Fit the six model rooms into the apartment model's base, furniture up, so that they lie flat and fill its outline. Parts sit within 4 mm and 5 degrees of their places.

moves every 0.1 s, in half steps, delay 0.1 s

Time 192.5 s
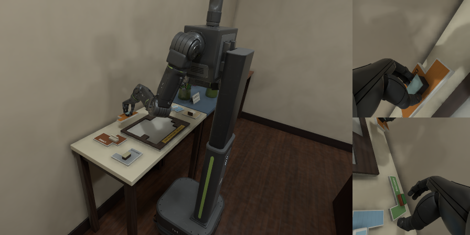C528 R495646609482595524402483496047t513510605i520569605m505569605r491534556l482533550e594599571 L435652537486596475578495437019t513478604i520447606m505447605r492464547l482465543e489602466

R418542521502552499500t500501500i500499500m500498500e379534440 L562498488505582472500
R418542521508554489500t500506500i500497500m500497500e367524446 L567498488507586471500
R416542522513554481500t500499500i500501500m500499500e357512454 L567498488508588473500
R419538520515552478500e357500461 L567498488510588476500
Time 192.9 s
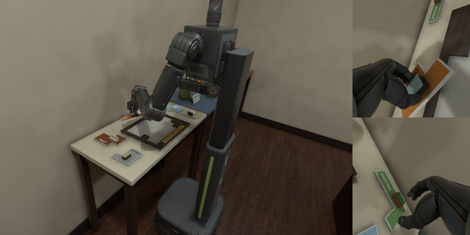C528 R482653613492596528404484524041t513513605i520566606m505568605r491534555l482533550e575605562 L445652536490598482542488410019t513478604i520447606m505447605r492464547l482465543e484599454

R426534516516548480500e365490472 L567498488511588478500
R442524512515536485500t500498500e394486484 L567498488512590480500
R461516508511526491500e428488494 L568498490512590480500
R480506505 L568498490514590483500
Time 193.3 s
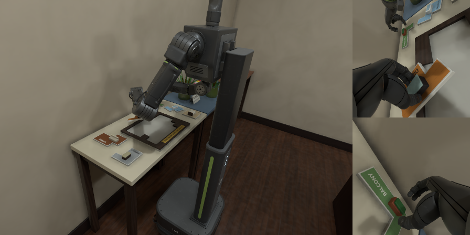C528 R471659616510593535412492546044t513511605i520568606m505567605r491534555l482533550e554604557 L455652534494599490493490401019t512478604i520447606m505447605r492464547l482465543e476594446

R492502502 L568498490515588485500
L568498490515590487500
L566498491516590488500
L566498491517590490500
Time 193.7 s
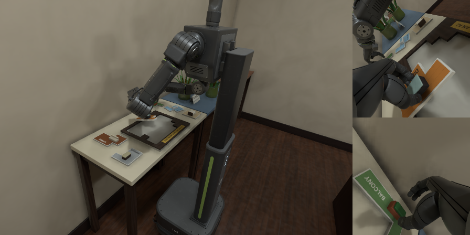C528 R469659617512592536414492550044t513511605i520568606m505567605r491534555l482533550e550603557 L466652533499600499446499416019t512478604i520447606m505447605r492464547l482465543e470590445

L566500491518590492500
L566498491520590495500
L568500490521590497500e480492539
L568498490522590499500e468480541
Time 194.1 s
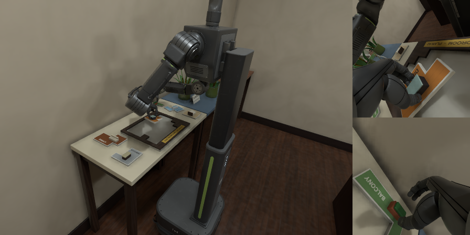C528 R469659617512592536414492550044t513511605i520568606m505567605r491534555l482533550e550603557 L476652532505600509413508452019t512478604i520447606m505447605r492464547l482465543e468590449

L568500490523588501500e461474545
L568500490524588502500e456468548
L565500489526586506500e454464553
L565500489525584509500e461466554
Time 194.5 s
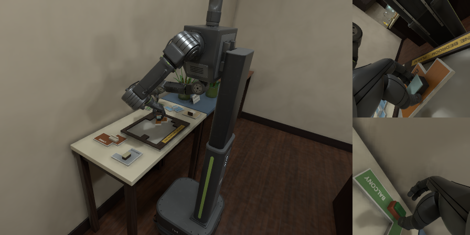C528 R469659617512592536414491550044t513511605i520568606m505567605r491534555l482533550e550603557 L487651531510598518401511499019t512478604i520447606m505447605r492464547l482465543e463587455

L560500489524580510500e470470553
L551502489521568509500e477476549
L541504491517554506500e485484538
L527510494512534505500
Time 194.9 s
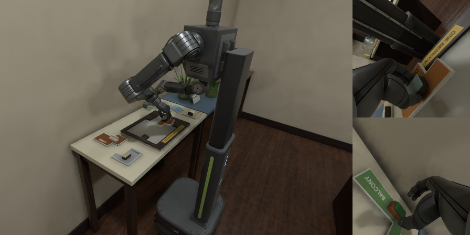C528 R469659617512592536414491550044t513511605i520568606m505567605r491534555l482533550e550603557 L496652529515595526409503541019t512478604i520447606m505447605r492464547l482465543e457582463

L516516496506520503500
L508520498
L503522498
L502518499
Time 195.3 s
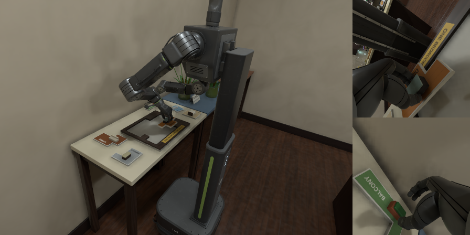C528 R469659617512592536414491550044t513511605i520568606m505567605r491534555l482533550e550603557 L499654529517595528415500552019t512478604i520447606m505447605r492464547l482465543e457581466

L502512499
hold
hold
hold
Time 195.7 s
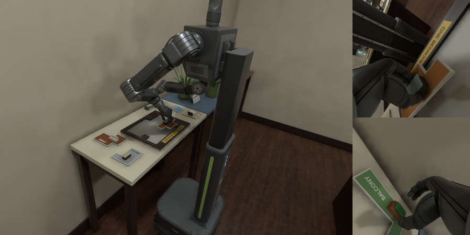C528 R469659617512592536414492550044t513511605i520568606m505567605r491534555l482533550e550603557 L499656529516595528415500552019t512478604i520447606m505447605r492464547l482465543e458582467

hold
hold
hold
L503500501
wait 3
R502508499t500503500i500497500m500497500 L502506499498500497500
R504518500t500505500i500495500m500495500e499498514 L503514496497500495500
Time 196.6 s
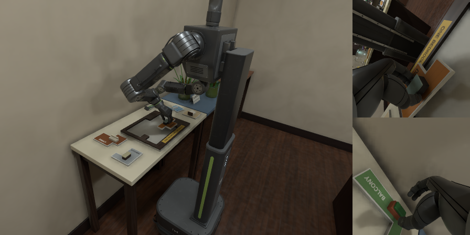C528 R469659617512592536414491550044t513511605i520568606m505567605r491534555l482533550e550603557 L499657529516595528415500552019t512478604i520447606m505447605r492464547l482465543e458582467

R504530500t500505500m500495500e500498525 L501522497497500495500
R503536501t500505500i500495500m500495500e501496531 L501524497
R503536501t500504500i500494500m500495500e499496531 L500524500499500498500
R502530499t500504500m500495500e499496526 L502520499
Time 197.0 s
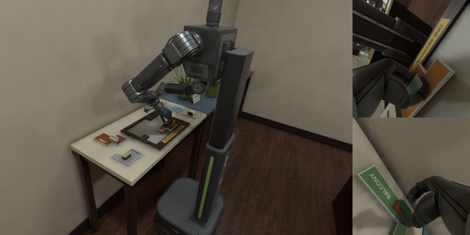C528 R470664617512592537414491550033t513516605i520562606m505561605r491534555l482533550e550603559 L499660529519595526415503552019t512478604i520447606m505447605r492464547l482465543e460584468

R502518499t500504500i500494500m500495500e500498521 L503518501
R502508499t500505500i500494500m500495500e501498518 L504516500
Rt500505500i500494500m500495500 L505512502
Rt500505500i500494500m500495500 L505508502
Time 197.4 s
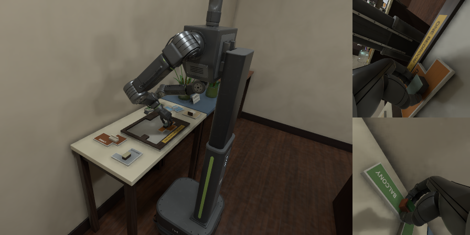C528 R470667617512592537414491550021t513521605i520555606m505555605r491534555l482533550e550603563 L499663529520595526415503552019t512478604i520447606m505447605r492464547l482465543e461585470

Rt500505500i500494500m500495500 L505504502
Rt500503499i500497499m500498499 L505502502
Rt501510497i499495498m500496498r500500499l500500499
Rt501517494i499492496m499493496r500500497l500500498
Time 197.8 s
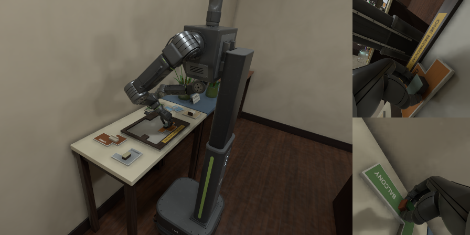C528 R470667617512592537414491550017t513522605i520552606m505552606r491534555l482533550e550603563 L500664529519595526415503552019t513478604i520447606m505447605r492464547l482465543e462585470

R502500499t502519494i499491497l501500498
Rt502519494i499490497m499491497l501500498
Rr500500498l501501498
Rr500500498
R503490501m500492496r500500498l500500498 Lt501491498i499505498m500504498
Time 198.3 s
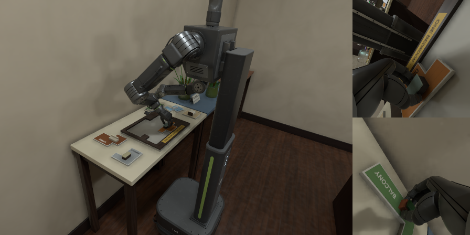C528 R470668617512592536414491550015t513524604i521551606m505552605r492534552l482533547e550603563 L500664529519595526415503552019t513478604i520447606m505447605r492464547l482465543e462585470

R503472501e513500515 Lt500499500i500500501m500501500
R503444501r500500498l500500498e528500530 L504498500t500501500i500499500m500499500
R503418496500498500500e538498547 Lt500501500i500498500m500498500
R506414485496490497500e544494558 L503494501t500502500i500498500m500497500
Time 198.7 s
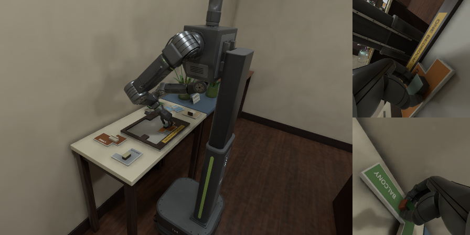C528 R470663617512592537414491550015t513524604i521551606m505551605r492534550l482533545e552603565 L500664529519595526415503552022t513481604i520446606m505446605r492464547l482465543e462585470

R507432468492480493500r500501498l500501499e544492558 L503490501t500502500i500497500m500497500
R512458447487464489500 L502474499t500508500i500490500m500491500r500500502l500501503
R515480425481448486500 L499448498t500512500i500486499m500487500r500501503
R519490407477432483500 L492434493500494500500t500511500i500486499m500486500r500502506l501502505
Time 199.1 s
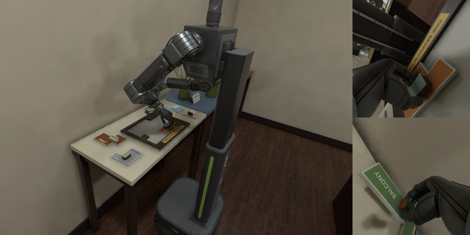C528 R471652612511593534408496540015t513524604i521551606m505551605r492535548l482534543e560602573 L500662530519595526415503552033t513485605i520440606m505440605r492464548l482466544e461585470

R523494393472422483500 L479438487498488501500t500506500m500491500
R523496386471416484500 L459456477495476503500l500500502
R524498383471414484500 L435476466491464509500r500500502l500500501
R524498383472414486500 L406490452490452515500r500500502l500500501
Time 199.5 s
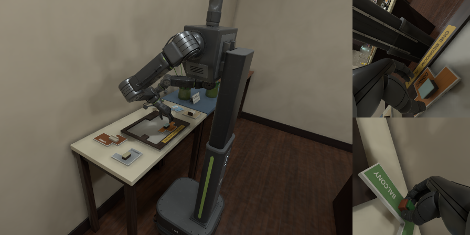C528 R474652595507597525400508499015t513524605i521551606m505551605r492535547l482535543e567600581 L496653527516595526411503545052t513493605i520428605m505428605r492466553l482467548e457581465

R524498383472412491500 L377496436492444523500e472456406
R525498385473412492500 L350498421495440528500r500500502l500500501e475446395
R525496385473412497500 L328498411495438532500l500500501e481440392
R525498385474412499500 L313498403495438532500e489442398
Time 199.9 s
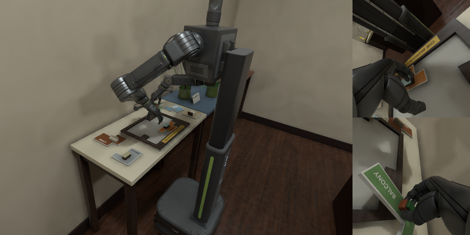C528 R477652577504599514413510452015t513524605i521551606m505551605r492535547l482535543e568596589 L476652518497597524402492517053t513493605i520428605m505428605r492466555l482467549e453575451

R523498386475412500500 L306500400496438530500e493446414
R522498384477410504500 L311498404498440524500
R522498384478410506500 L325498413500442516500
R522498384477410508500 L348498425504442507500
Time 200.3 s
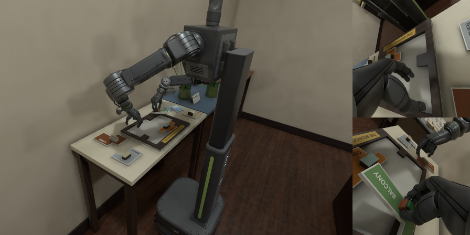C528 R480652558500600502446502416015t513524605i521551606m505551605r492535547l482535543e563595591 L444652502475595517404478483053t513493605i520428605m505428605r492466556l482467550e451566436

R523498386478412510500 L375498437506444499500
R523496386480412513500 L405498453511444491500
R522496384481412515500i497490496m500493497r500501499l500501499e429498476 L433498466514446488500
R522496384481412520500e417486482 L459498480516446488500
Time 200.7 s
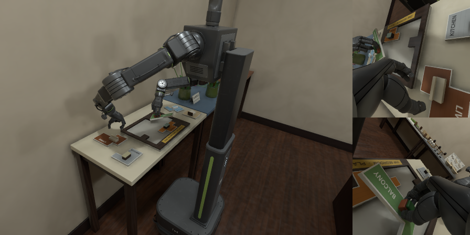C528 R484652539496599490492490401015t513524605i521551606m505551605r492535547l482535543e555595588 L424652492472595512413481454053t513493605i520428605m505428605r492466556l482467550e452564431

R523498386482412521500e406478484 L480500488516444491500
R523500386484412525500e404476476 L494500497514444497500
R523500386485412527500e401472466 L502500499512446500500
R522500389486416528500e406474454 L504506500511450503500
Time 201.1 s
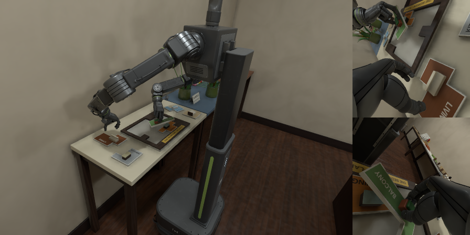C528 R487652520492597478540483410015t513524605i519551605m506551605r492535547l481536542e542593585 L420652490473596512431489428053t513493605i520428605m505428605r492466556l482467550e454564427

R523498393487420530500e411474447 L504520500510460506500
R521498406491428528500e425476444 L505534502507472505500
R516500422493442525500e442484445 L505538502505484504500
R513506445494458517500e462492453 L504530503502492503500
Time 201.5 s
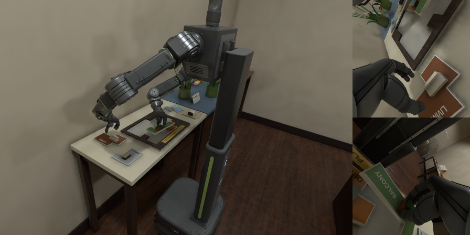C528 R490652503489594468576488437015t513524605i519551605m506551605r492535547l481536542e528589577 L420656490469594510448492415053t513493605i520428605m505428605r492466556l482467550e457565424

R508512466495474512500 L505518502
R506518483
R505520493
R503520498
